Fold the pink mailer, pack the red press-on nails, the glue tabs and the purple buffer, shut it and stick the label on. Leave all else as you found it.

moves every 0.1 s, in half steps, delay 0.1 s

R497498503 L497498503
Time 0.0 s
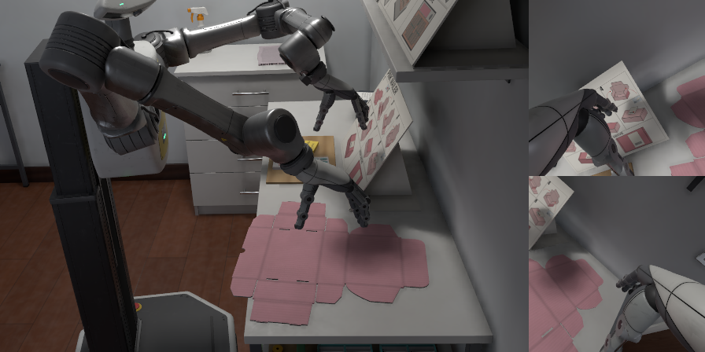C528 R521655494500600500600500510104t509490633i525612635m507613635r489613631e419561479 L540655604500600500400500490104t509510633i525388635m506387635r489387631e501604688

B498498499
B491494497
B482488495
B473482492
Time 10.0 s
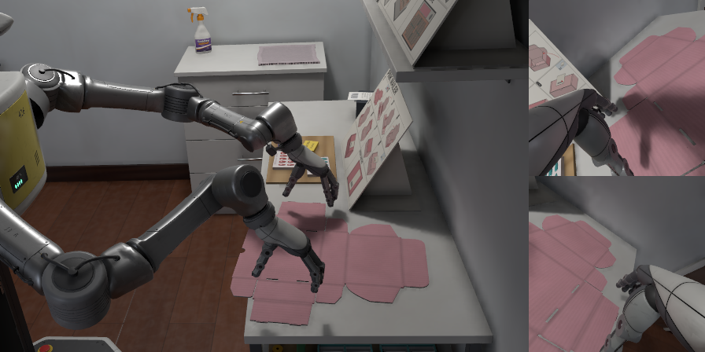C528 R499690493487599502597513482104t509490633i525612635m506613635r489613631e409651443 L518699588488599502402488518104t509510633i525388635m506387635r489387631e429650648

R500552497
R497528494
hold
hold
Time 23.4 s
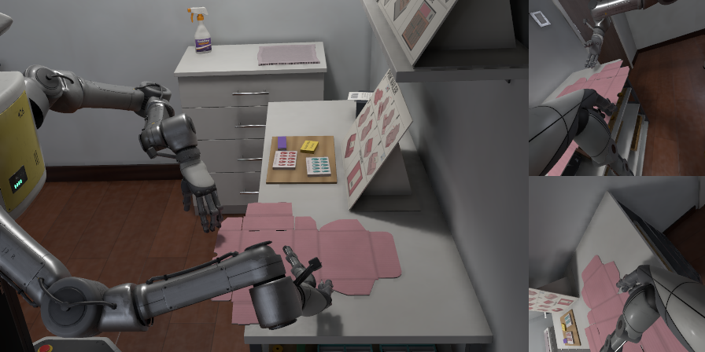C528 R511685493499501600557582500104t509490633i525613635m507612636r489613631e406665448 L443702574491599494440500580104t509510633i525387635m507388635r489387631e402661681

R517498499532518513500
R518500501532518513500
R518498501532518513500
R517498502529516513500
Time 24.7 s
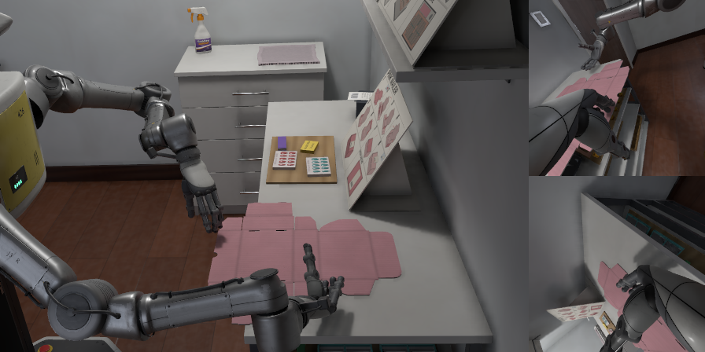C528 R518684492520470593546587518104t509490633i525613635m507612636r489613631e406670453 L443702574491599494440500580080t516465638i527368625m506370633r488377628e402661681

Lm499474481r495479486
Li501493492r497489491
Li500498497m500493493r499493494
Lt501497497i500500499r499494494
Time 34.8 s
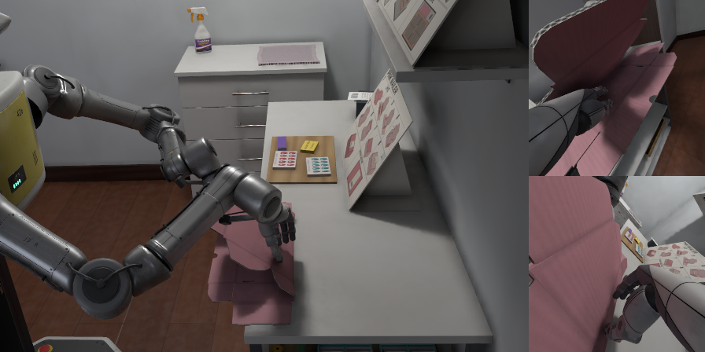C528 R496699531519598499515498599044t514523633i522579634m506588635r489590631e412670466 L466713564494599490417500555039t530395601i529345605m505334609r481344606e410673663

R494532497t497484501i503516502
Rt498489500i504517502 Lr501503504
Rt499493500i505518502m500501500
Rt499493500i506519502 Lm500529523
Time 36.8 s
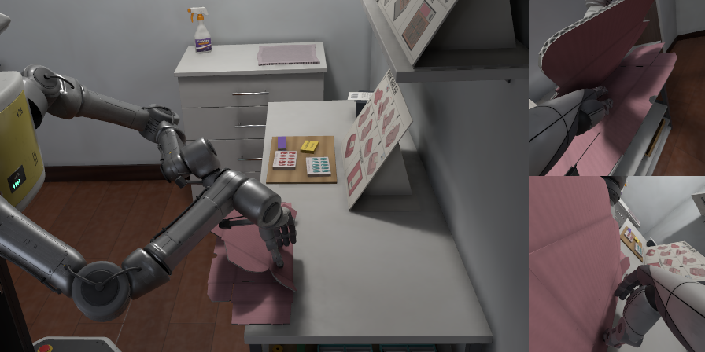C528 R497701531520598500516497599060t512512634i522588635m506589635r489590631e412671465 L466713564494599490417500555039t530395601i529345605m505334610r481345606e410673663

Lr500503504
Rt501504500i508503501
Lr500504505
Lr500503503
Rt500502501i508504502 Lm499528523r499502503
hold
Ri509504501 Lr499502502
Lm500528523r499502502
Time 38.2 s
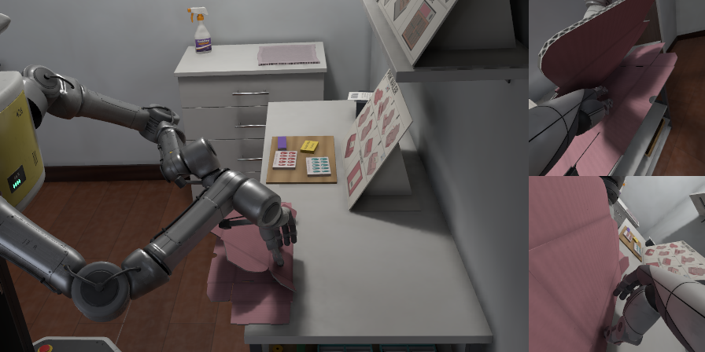C528 R497700531520598500517496598058t513513634i524588636m506589635r489590631e412672465 L465714564494599490417501555039t530395601i529345605m505334609r481344605e410673663

Ri511505500
Lm499529523
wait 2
Ri510506500
Lr499501501
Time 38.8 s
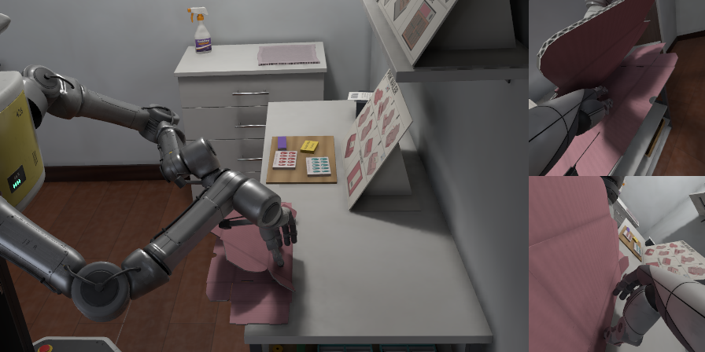C528 R497700530520598500517496598059t512513634i525588635m506589635r489590631e412672465 L465713564494599490417501555039t530395601i529345605m505334610r481343605e410673663

Ri510506501
hold
hold
hold
Lm499528522
Ri510507500
hold
hold
Lm499527522
Lr499500500
Ri509507500
hold
hold
Lm499527522
Ri509508500
Lm499526522
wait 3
Ri509508501 Lr500501501
hold
Lm499527522
hold
Lr500501502
Lm499527523
Lr500502502
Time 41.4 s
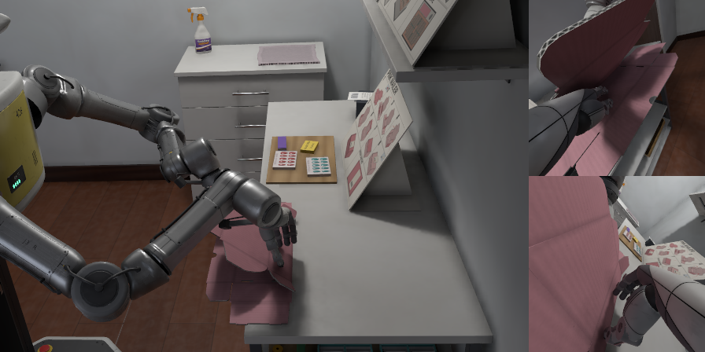C528 R497700530520598500517496598059t512513634i525588636m506589635r489590631e412672465 L465714564494599490417501555039t530395601i529345605m505334610r481343605e410673663

Lr500504504
Lr500503503
Lm499527522r500501501
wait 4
Lm498527521
hold
Lm498526521
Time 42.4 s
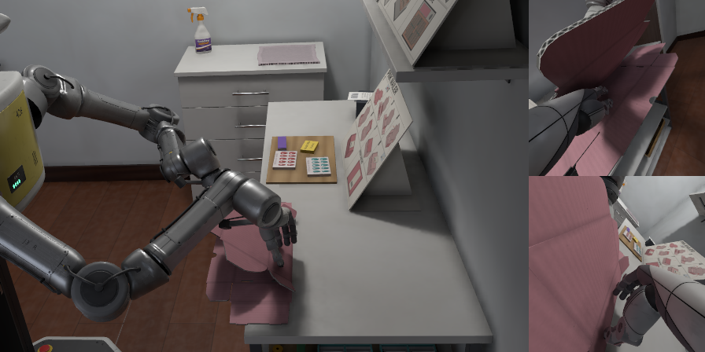C528 R497700530520598500517496598059t512513634i525588636m506589635r489590631e412672465 L465714564494599490417501555039t530395601i529345605m505334610r481343605e410673663

Ri508509500 Lr500502501
hold
hold
Lr500503503
Ri509509500 Lr500502502
Lm499527522
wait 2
Lm499526522
hold
Lr500501502
Lm499526522
R492512506
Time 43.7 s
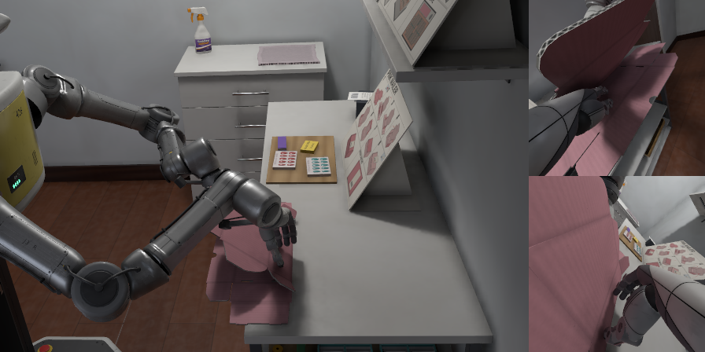C528 R497700530520598500517496598059t512513634i525589635m506589635r489590631e412672465 L465714564494599490417501555039t530395601i529345605m505334609r481344605e410673663

R497490506 Lr500502503
R504474496 Lr499501502
R513470474
R524472444i504500500 Lm498526522
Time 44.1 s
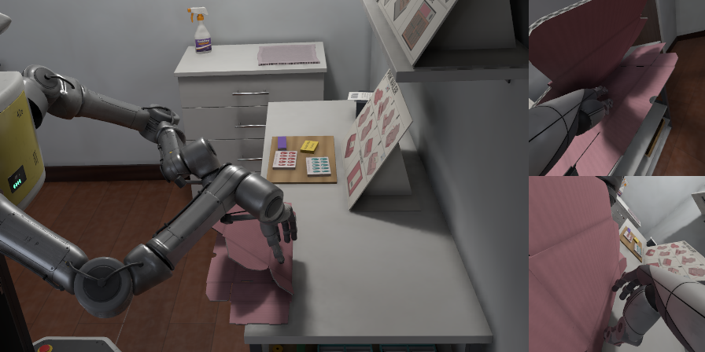C528 R497697530518598499516499599064t512513634i532597636m506589635r489590631e413669466 L465714564494599490417501555039t530395601i529345605m505334609r481343605e409673663

R530478417i501496500
R531486409i498495500
R525494422i496495500 Lr499501501
R521498433i495495500
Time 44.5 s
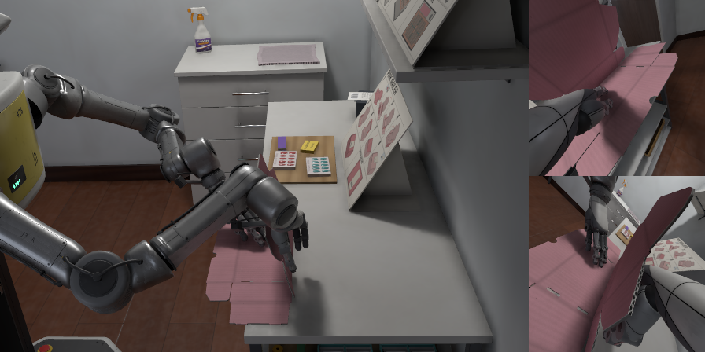C528 R504693514518598498515499599062t512513634i532594635m506589635r489590631e415663461 L465713564494599490417500555039t530395601i529345605m505334610r481343605e410673663

R520500440i494496500
R521500438i495497500 Lm498527522r499500500
R524502438
R526504437
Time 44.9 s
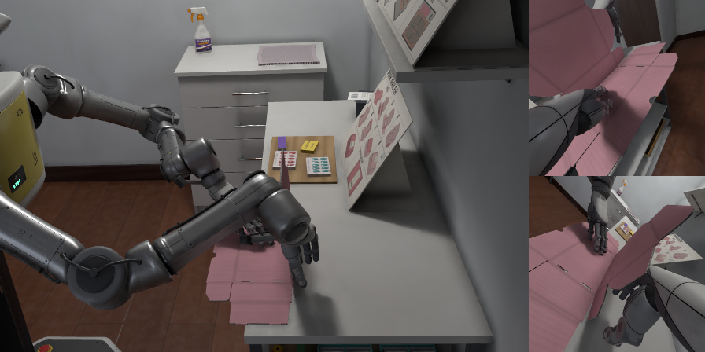C528 R509693499518598498515499599060t512513634i525589635m506589635r489590631e416657458 L465713564494599490417500555039t530395601i529345605m505334610r481343605e410673663

R527504438 Lr499501501
R518498435r500497500
R507488433t500508500i499496500m500498500 Lm498527522r500501501
R493480428499502499500t500501500i500499500m500499500r500499500
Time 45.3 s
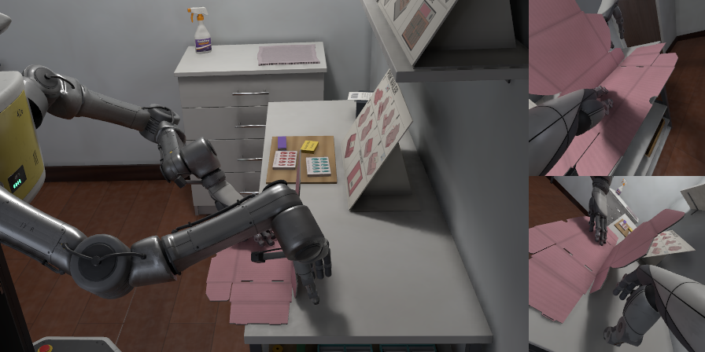C528 R513693488517598498515499599059t512513634i525588635m506589635r489588631e418652459 L465713564494599490417501555039t530395601i529345605m505334610r480343605e410673663

R478474423497506497500t500504500i500497500m500498500r500499500
R459478438498514496500t500498500i501500500
R439488466498524493500t500499500
R428496493498530493500 L493516505
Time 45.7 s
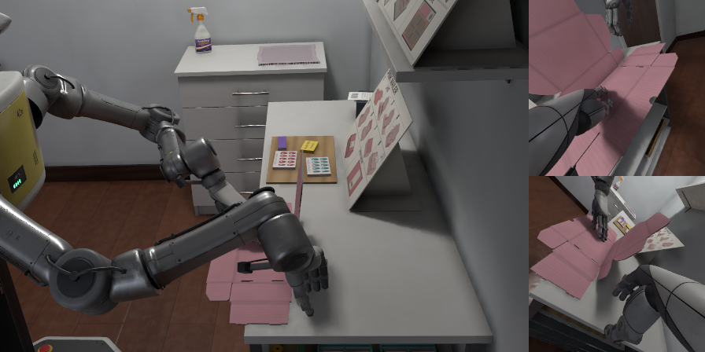C528 R508688474520598496522500598054t513516634i525586636m506587635r489587631e413652449 L465713564494599490417501555039t530395601i529345605m505334610r481343605e410673663

R421498509501530493500i499500500 L493494505
R422500518503530494500e415546444 L493472505
R419500518504532493500e417544454 L493456505
R416500518507532493500 L494454503508508510500m499516512
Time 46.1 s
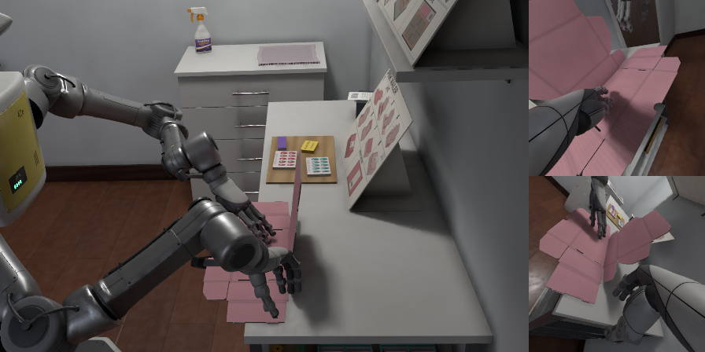C528 R492688474524597491543498590055t513515634i525586635m506587635r489587631e395664434 L465709564490599492417496556033t530395601i529345605m504348623r480344606e412670663

R415500519508532494500 L499460501506522503500m500505504
R416500521510532492500 L504468501504532498500m501487490
R416502526511530491500 L510474501501534496500m502478482
R421508536514530491500 L514476499500534494500m501481483
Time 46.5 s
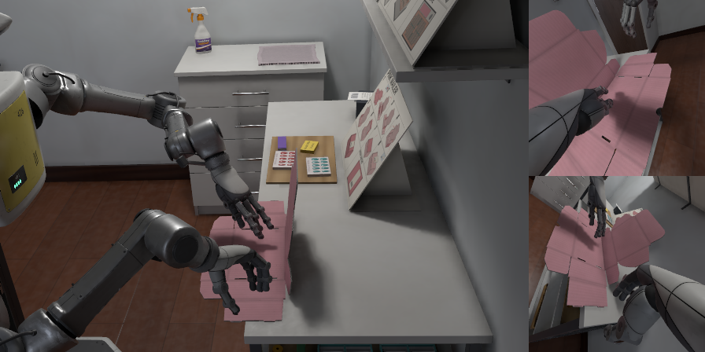C528 R475688478528596490562490578055t513515634i524586635m506587635r489587631e377674427 L465701564489599497427494568031t530395601i529345605m504351625r480344606e416662664

R427512547515530489500e436578531 L517480502501534493500m501489490
R436516558518530486500e440590551 L520480502500534492500m500496495
R442518566521530484500 L518482501500534492500m500498498
R450518563518526484500 L520482499500534492500
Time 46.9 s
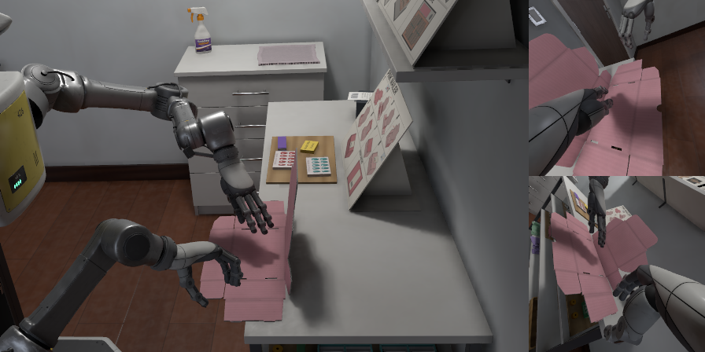C528 R460690489536593496577473558055t513515634i524586635m506587635r489587631e359693435 L470697564494600500449497586039t531395601i529345604m505335611r480344606e420654664

R463514550514520485500 L521484500500534492500
R471512538511516488500 L521484500498534493500
R473510535511514488500 L521484500500534494500
R473510535511514488500 L521484500501534493500
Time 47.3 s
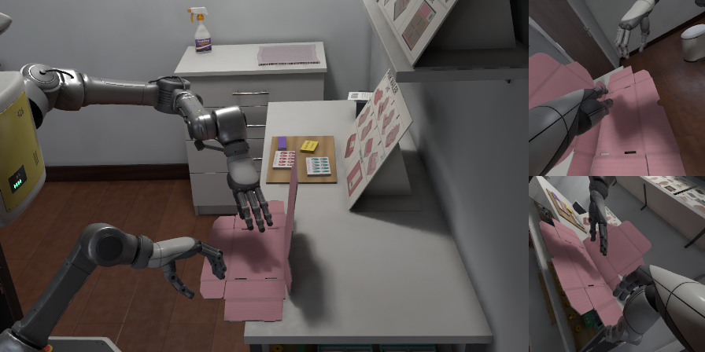C528 R453693498544590500580460545055t513515634i524586635m506587635r489587631e350706447 L475694564500600501472499596039t531395601i529345604m505334610r480344606e423649662

R475510534511514488500 L521484500500534492500
R475510534509512487500 L516488501498526493500
R475508534509512487500 L507492498500512497500
R475510534509512487500 L500496500
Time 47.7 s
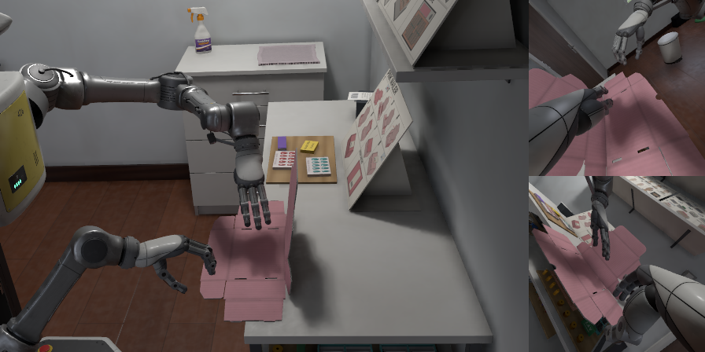C528 R449694504551586502580452535055t513515634i524586635m506587635r489587631e342712458 L479691564504600500489501599039t531395601i529345604m505334610r480344606e425646660

R477512534509514487500
R482514535509514484500
R482512535509512484500e444518576
R487514535509512484500e452510559
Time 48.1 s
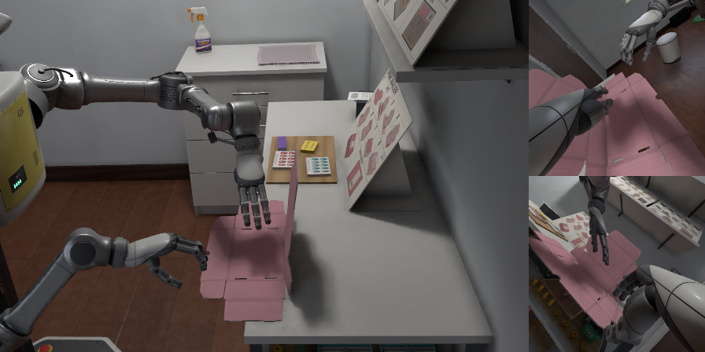C528 R445696511560580503578441523055t513515634i524586636m506587635r489587631e331719474 L479691564504600500489500599039t531395601i529345604m505334610r480344606e425646660

R496516534509512484500e463506550
R503518532509512484500e470504551
R506518532509512484500e473504554
R508518532509512484500e477502558
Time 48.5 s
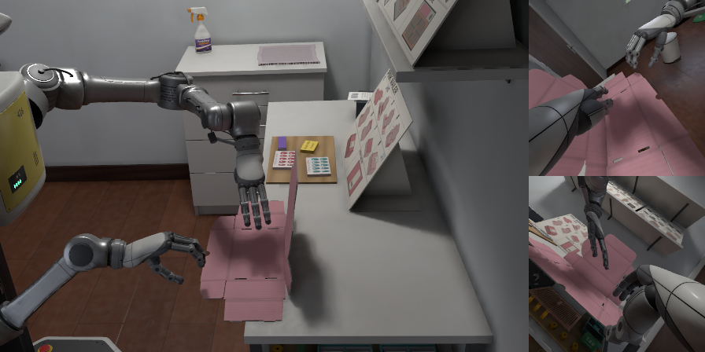C528 R445699517568573502572432512055t513515634i524586636m506587635r489587631e321721485 L479691564504600500489500599039t531395601i529345604m505334610r480344606e425646660

R513518531508512485500e483500560
R515518528508512485500e487498564
R518518528508512485500e490496573
R521520530507508487500e501498561
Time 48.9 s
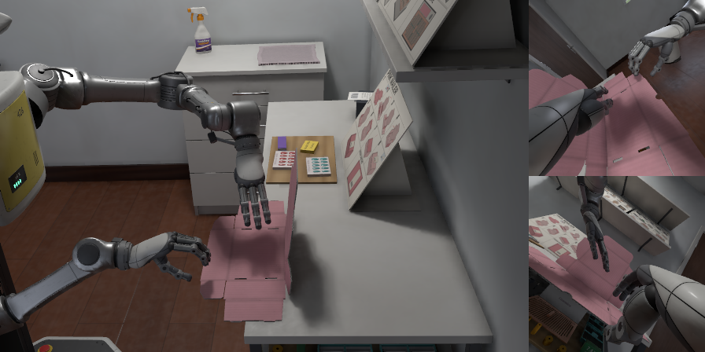C528 R448703524575566500566425502055t513515634i524586636m506587635r489587631e317721498 L479691564504600500489500599039t531395601i529345604m505334610r480344606e425646660

R526522534e518500533
R523516529e524502509
R510508512500500500500e517502499
Re507502495
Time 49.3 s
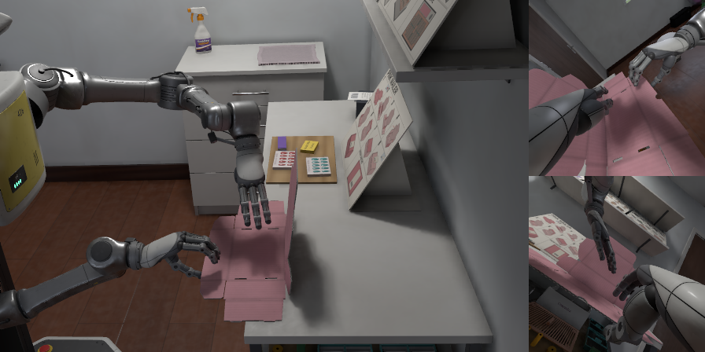C528 R453707530578562499562422498055t513515634i524586636m506587635r489587631e318720507 L479691564504600500489500599039t531395601i529345604m505334610r480344606e425646660

hold
hold
R499498499
L499500499
R500498497 L499500499
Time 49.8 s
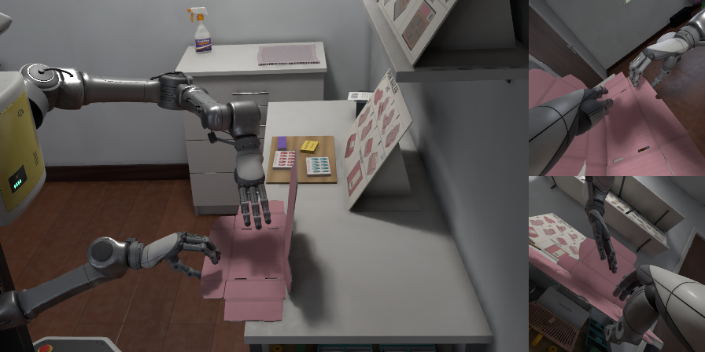C528 R453707530578563499563422499055t513515634i524586636m506587635r489587631e319721506 L479691564504600500489500599039t531395601i529345604m505334610r480344606e425646660

L499500499
hold
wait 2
Lt499503503i500502502
Lt494523520i499509511m501507507r501502502
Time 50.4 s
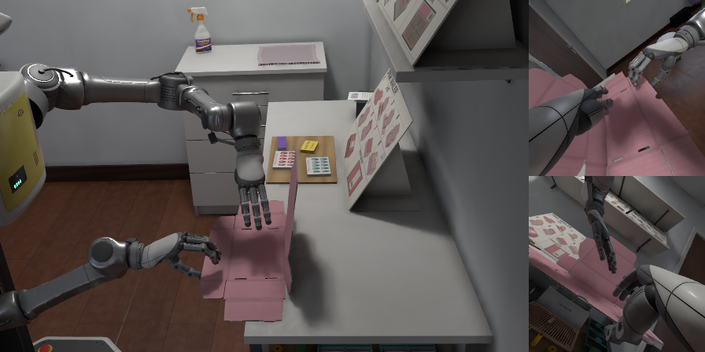C528 R453707530578563499563422499055t513515634i524586636m506587635r489587631e319721506 L479692564504600500489500599039t531395601i529345605m505334610r480344606e425646660

Lt487559535i497525522m501524518r503512511
Lt482593531i497536526m502541523r506524519
Lt484591513i497527517m501535515r507533520
Li499517508m501525508r505523512
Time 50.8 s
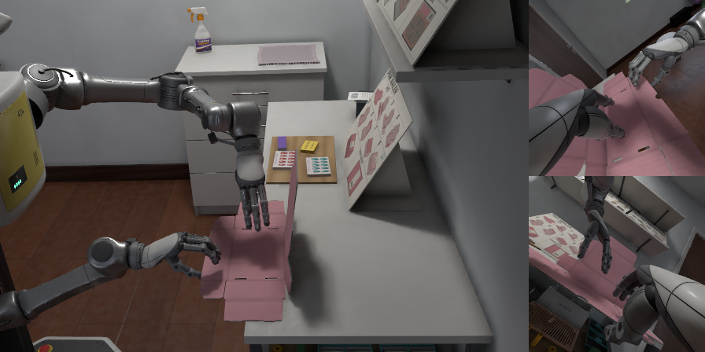C528 R453707530578563499563422499055t513515634i524586636m506587635r489587631e319721506 L479692564504600500489500599078t515466638i526377630m506367632r485362621e425646660

Lt496529495m500515502r502517507
Lm500509501r501510503
hold
L503500494t501496501i500504501m500504500r500507501
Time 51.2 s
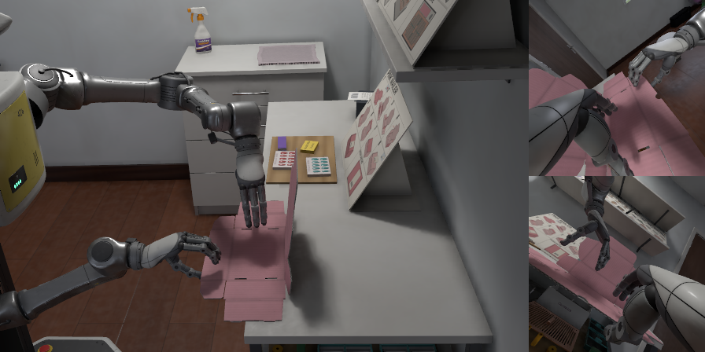C528 R453707530578563499563422499055t513515634i524586636m506587635r489587631e319721506 L479692564504600500489500599104t509510633i525387635m506387635r489385631e425646660

L511506485500502500500t501492501i500507501m500507500r500508500
L517510478t502489500i500509500m500510500r500510500
L520514475500504503500t502490500i500510500m500511500r500510500
L520516475t500497500i500503500m500501500r500505500
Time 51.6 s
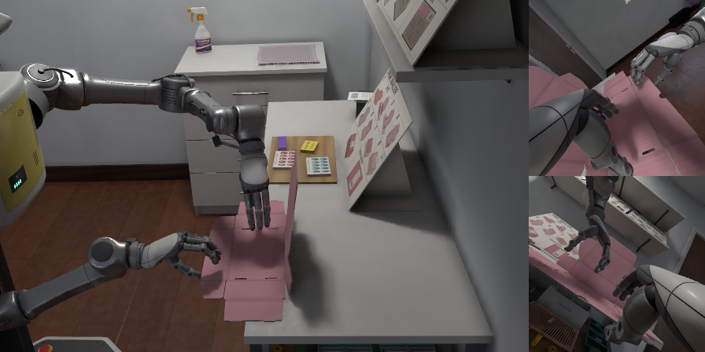C528 R453707530578563499563422499055t513515634i524586636m506587635r489587631e319721506 L482693561503600500490500600087t510500634i525397636m506396635r489396631e426647656

L517520478500502503500t500489501i499506501m500505500r500505500
L516526482500502500500t500499500i500500499m500502500r500501500
L511530485500504500500t500498499i500502499m500505500r500503500
L508532488t500502499i500502499m500503500
